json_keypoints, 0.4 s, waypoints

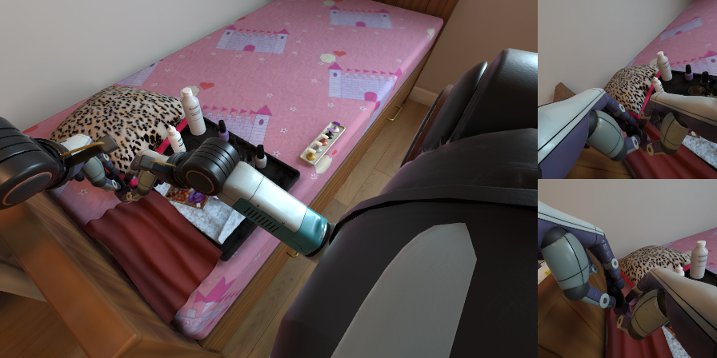R 513 -111 191, 37 71 -60, 88 -47 -2, 4, tips 15 31 122, 16 67 123, 7 33 70, -7 29 64, -17 31 56. L 520 -103 235, -1 -14 -99, -93 36 -4, 15, tips 16 -29 122, 23 -60 122, 6 -58 121, -8 -29 64, -17 -31 56. Camera 117 -58 615, 36 -47 -81, -79 -61 0
{"right": {"points": [469.6, -196.9, 262.7, 502.7, -105.6, 191.2, 524.1, -117.0, 190.7], "thumb": [14.7, 30.6, 121.8], "index": [15.5, 67.0, 122.8], "middle": [6.8, 32.7, 70.3], "ring": [-7.5, 29.1, 64.0], "little": [-16.8, 31.4, 56.4]}, "left": {"points": [521.4, -85.5, 353.8, 503.5, -96.5, 234.4, 536.0, -109.2, 235.8], "thumb": [15.7, -29.4, 122.2], "index": [23.2, -60.5, 122.5], "middle": [6.0, -58.1, 121.3], "ring": [-8.3, -28.9, 64.3], "little": [-17.4, -31.0, 56.5]}}

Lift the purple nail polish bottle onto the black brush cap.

{"right": {"points": [469.5, -197.3, 263.4, 504.6, -107.0, 191.8, 522.2, -116.4, 191.4], "thumb": [18.1, 53.8, 112.7], "index": [19.2, 44.1, 116.9], "ring": [-7.7, 29.3, 63.1], "little": [-16.8, 31.3, 56.5]}, "left": {"points": [530.5, -91.7, 352.5, 514.4, -97.0, 233.3, 525.8, -113.8, 234.2], "thumb": [15.7, -47.0, 115.7], "index": [23.1, -53.9, 120.9], "middle": [6.0, -50.7, 118.9], "ring": [-8.7, -29.2, 63.1], "little": [-16.0, -31.2, 56.7]}}
